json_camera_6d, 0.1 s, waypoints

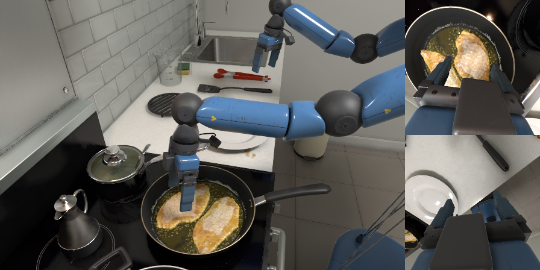R 240 -269 1098, -11 78 61, 74 -35 58, 94. L -58 147 710, -11 91 39, -36 -41 84, 94. Camera 585, -2 -82 -58
{"right": {"position": [0.240, -0.269, 1.098], "rotation": [-0.666, -0.514, 0.541, 0.738, -0.350, 0.577], "gripper": 0.094}, "left": {"position": [-0.058, 0.147, 0.710], "rotation": [-0.927, 0.046, -0.373, -0.358, -0.406, 0.841], "gripper": 0.094}}

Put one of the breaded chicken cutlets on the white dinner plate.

{"right": {"position": [0.240, -0.269, 1.099], "rotation": [-0.671, -0.507, 0.541, 0.734, -0.351, 0.581], "gripper": 0.094}, "left": {"position": [-0.059, 0.150, 0.718], "rotation": [-0.911, 0.073, -0.405, -0.399, -0.395, 0.827], "gripper": 0.094}}
